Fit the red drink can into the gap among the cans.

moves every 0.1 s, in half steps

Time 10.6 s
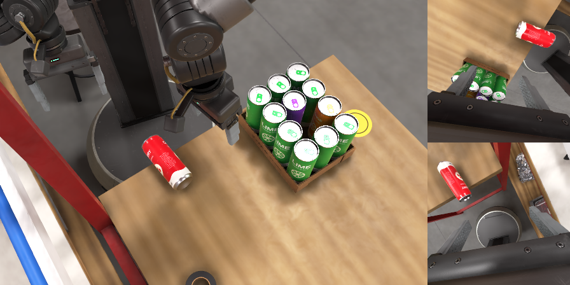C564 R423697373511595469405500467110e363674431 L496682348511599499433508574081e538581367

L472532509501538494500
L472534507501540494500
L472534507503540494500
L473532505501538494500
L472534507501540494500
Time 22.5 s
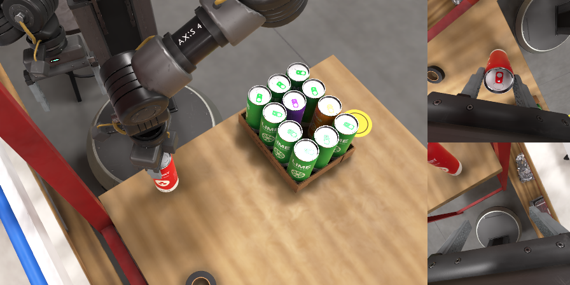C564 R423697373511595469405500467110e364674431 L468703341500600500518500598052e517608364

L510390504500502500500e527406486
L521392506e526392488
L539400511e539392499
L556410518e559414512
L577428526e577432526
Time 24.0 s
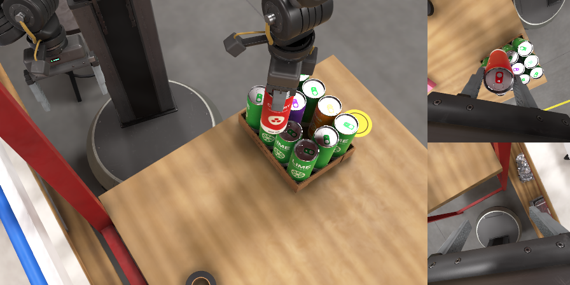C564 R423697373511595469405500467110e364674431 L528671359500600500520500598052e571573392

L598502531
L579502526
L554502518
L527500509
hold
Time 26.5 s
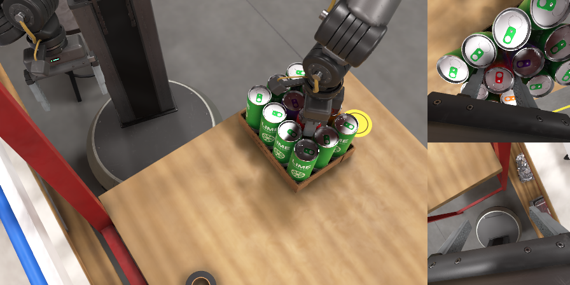C564 R423697373511595469405500467110e364674431 L546710365500600500520500598052e575599400

L500512500
hold
hold
hold
L500504500498500500514
L500504500498500500508
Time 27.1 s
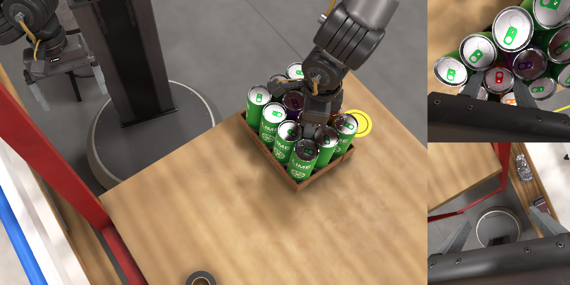C564 R423697373511595469405500467110e364674431 L546711365500600500520500598052e575600400

hold
hold
L500498502
L500484502
L500468500
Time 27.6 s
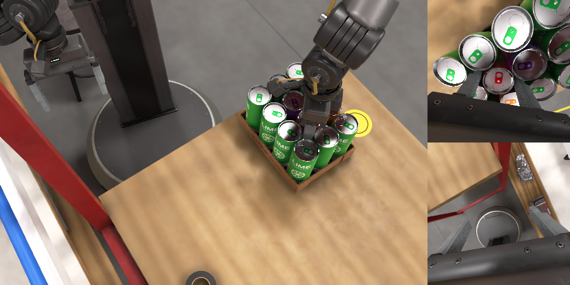C564 R423697373511595469405500467110e364674431 L546710365500600500520500598060e575600400

L500452500
L500440500
L500424500e513448508
L498416500e511440508
L498426500e509448508
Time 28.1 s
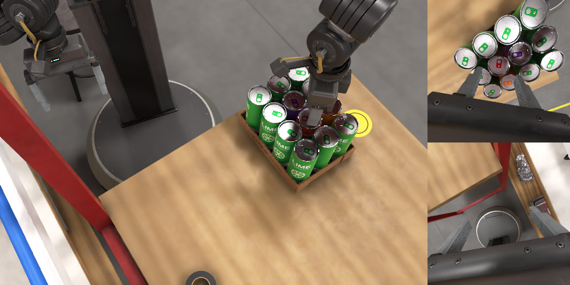C564 R423697373511595469405500467110e364674431 L546693365500600499520501598060e579588403

L500448500
L500476502
hold
hold
L500500500
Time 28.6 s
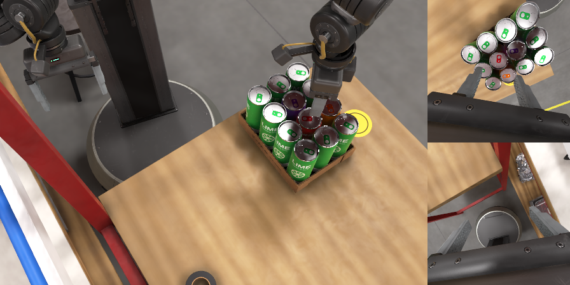C564 R423697373511595469405500467110e364674431 L546687365500600500520500598060e580584404

hold
hold
L500500500
hold
hold
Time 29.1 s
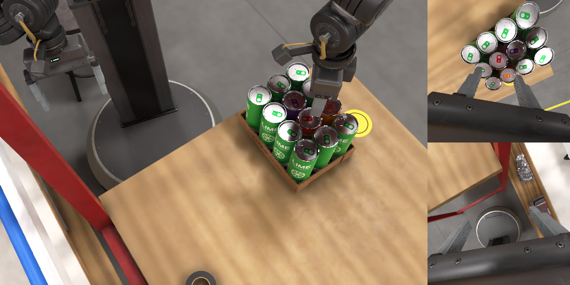C564 R423697373511595469405500467110e364674431 L546686365500600500520500598060e580584404

hold
hold
hold
hold
hold
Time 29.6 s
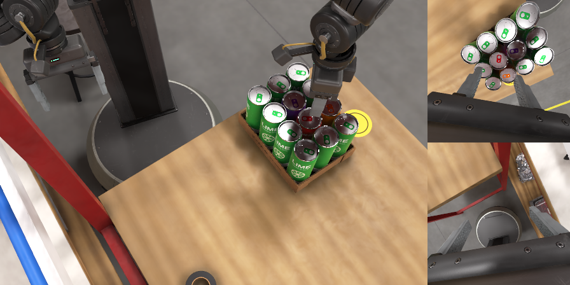C564 R423697373511595469405500467110e364674431 L546686365500600500520500598060e579584404

done
